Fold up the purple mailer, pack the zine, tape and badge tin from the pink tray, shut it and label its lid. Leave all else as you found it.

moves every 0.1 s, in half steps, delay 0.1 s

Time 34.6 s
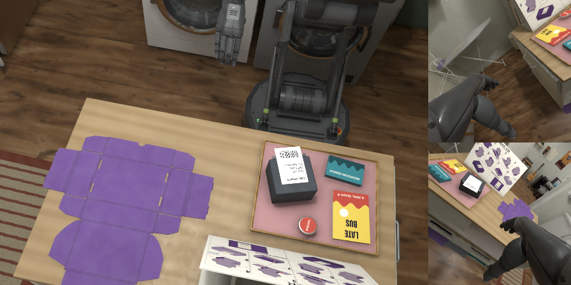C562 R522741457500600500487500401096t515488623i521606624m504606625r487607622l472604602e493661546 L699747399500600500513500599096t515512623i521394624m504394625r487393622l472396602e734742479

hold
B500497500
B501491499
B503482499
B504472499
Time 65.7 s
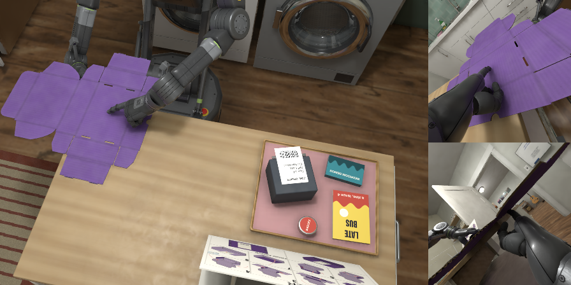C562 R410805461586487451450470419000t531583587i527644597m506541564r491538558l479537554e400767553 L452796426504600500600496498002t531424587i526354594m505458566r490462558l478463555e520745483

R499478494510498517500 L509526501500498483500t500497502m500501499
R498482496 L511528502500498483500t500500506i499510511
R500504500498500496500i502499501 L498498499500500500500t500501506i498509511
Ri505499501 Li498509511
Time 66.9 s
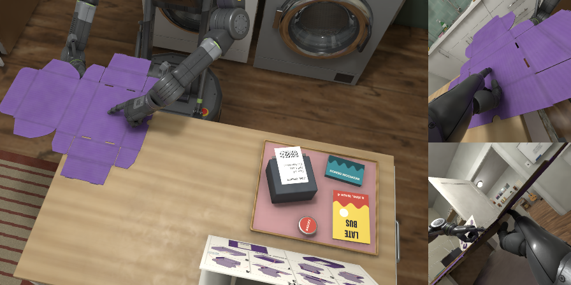C562 R410803460587496452453471417000t531583587i527645595m506541564r491538558l479537554e400767560 L451796426504600500600496498000t531417587i525355596m505460564r490462558l478463555e520744483

R502470489513496531500i502497504 L510534507500498478500i503503503
R502472487513496533500i508496506 Lt500501499i505508511
R501474484512494535500i510496506 L508532506501500484500t500502500i508510513
R502474482514490536500i510496506 Lt500504502i510510513
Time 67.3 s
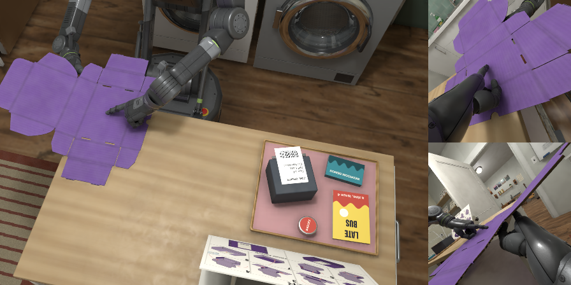C562 R410798459587519454460471413000t531583587i521646593m506541564r491538558l479537554e395767568 L452797426508600499600492500000t531417586i525349587m505460564r490462558l478463555e519744483

R502476482514488536500i510493508e415478507 Lt500505503m500499500
R505478486513486538500i510493507e403470499 L507532507t499506503
R507480490511486537500i510497502e399464492 Lt499505502i510510512m501499500
R508484496511484537500i507501497
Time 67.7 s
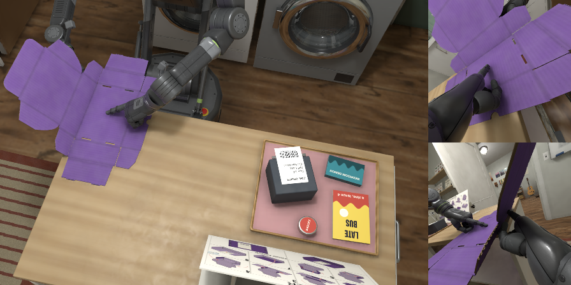C562 R409794457581543461472471409000t531583587i529643598m506541564r491538558l479537554e380763571 L452797425508600499600492500000t531419584i527350587m505460563r490462558l478463555e520744483

R508486496511484537500i502503495
R508486496512486535500i498502496
R512486496512488535500i494501498
R515488496515492535500i494499502
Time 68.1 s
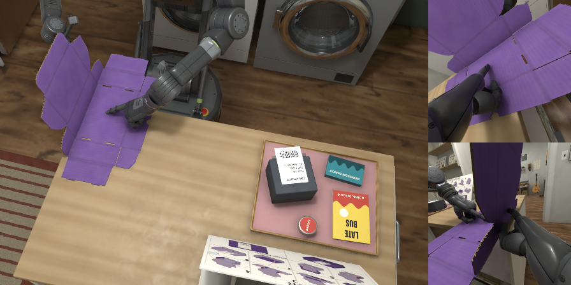C562 R411792457571564472486473405000t531583587i529645594m506541564r491538558l479537554e360753567 L452797425508600499600492501002t531421584i528350587m506459563r490462558l478463555e520744483

R516490494518496537500i496497505
R515490493521498536500i502496506
R515492493521498536500t500499498i508496506
R516494494522496535500t500498499i510495506
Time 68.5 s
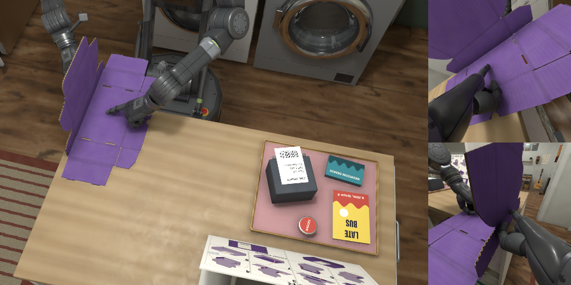C562 R413789457555581481495481402000t531583587i521645594m506541564r491538558l479537554e362755564 L452797425508600499600492501002t530421584i529350587m506459563r490462558l478463555e520744483

R516496494522494535500t500500499i510494507
R516496494522492535500i510494505
R516498494523490533500t500501501i510497502
R515500493523488533500i507503495
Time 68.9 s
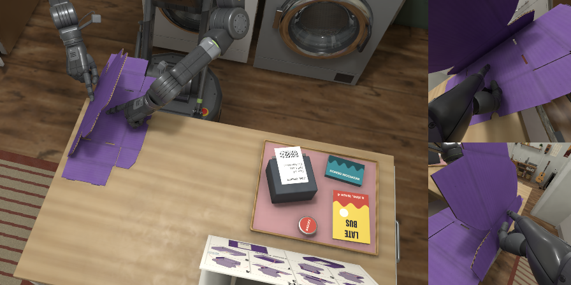C562 R415788457535594494499493400000t531583586i529642599m506541564r491538558l479537554e366757555 L452797425508600499600492501002t531421584i529350587m506459563r490462558l478463555e520744483

R510504492525488531500i501504495
R510508492526486530500t500500501i497505495
R510512492527484531500i496504494
R508516491530484530500i497504494
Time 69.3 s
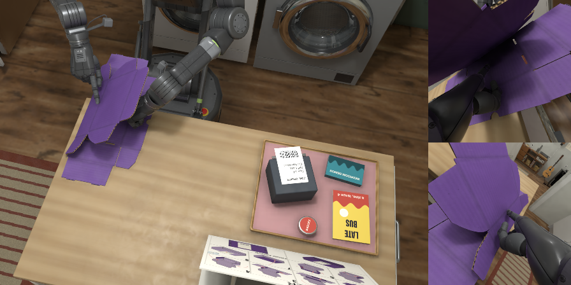C562 R416787456515599507505506400000t531583587i527645596m506541564r491538558l479537554e368756543 L452797425508600499600492501002t530421584i529350587m506459563r490462558l478463555e519744483

R506516492528484526500i504501497
R503516495523488516500i510493509
Ri510491513
Ri510492512
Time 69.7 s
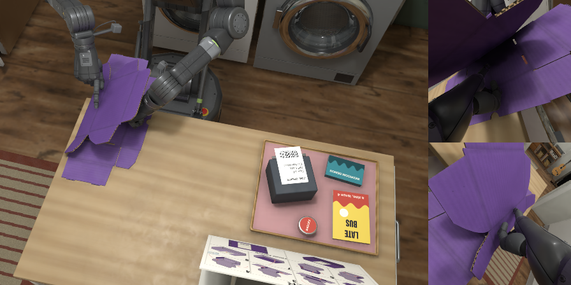C562 R415787456499599517510517402000t531583588i516652583m506541564r491538558l479537554e370754534 L452797425508600499600492501002t530421584i529350587m506459563r490462558l478463555e519744483

Ri510493511
Ri510494510
R504522501i510495509
R507526500
R507530500
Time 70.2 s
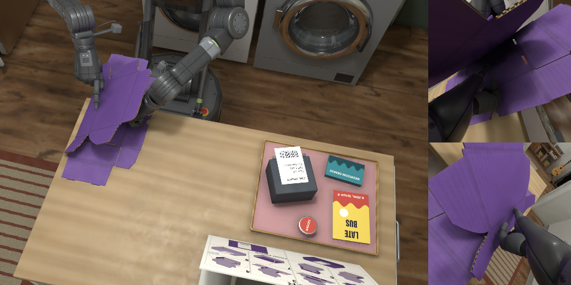C562 R415787455499599517510517402000t531583588i516651584m506541564r491538558l479537554e370754533 L452797425508600499600492501002t530421584i529350587m506459563r490462558l478463555e519744483

R507532500i510493511
R506530499i510492513
Ri510491513
hold
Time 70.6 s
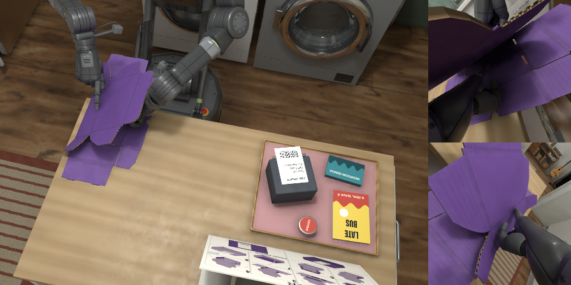C562 R416788455499599515510515402000t531583588i515652584m506541564r491538558l479537554e371754534 L452797426508600499600492501002t530421584i529350587m506459563r490462558l478463555e519744483

Ri510491513
hold
R503522499519496501500i510492512
R500514500511498491500
R496506499502500479500i510493511
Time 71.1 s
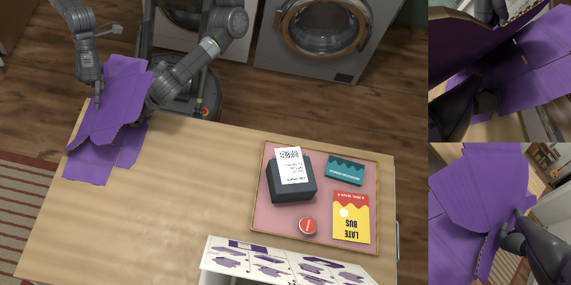C562 R416788455500599514510514401000t531583588i516651584m506541564r491538558l479537554e371754535 L452797425508600499600492501002t530421584i529350587m506459563r490462558l478463555e519744483

R493504503496502473500i510494509
R492504504492504473500i510496507
R493504507489504470500i510496506
R492506504487506469500i510496506
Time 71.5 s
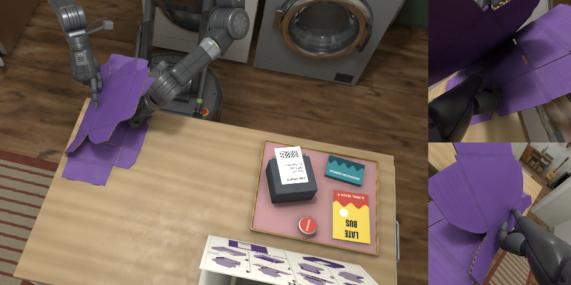C562 R415788455516598506508505400000t531583588i523647591m506541564r491538558l479537554e368756543 L452797425508600499600492501002t531421584i529350587m506459563r490462558l478463555e520744483

R488508504484506470500i510495506
R486510503484506470500i507494507
R484510501484504467500i500493508
R483512500484504467500i493497504
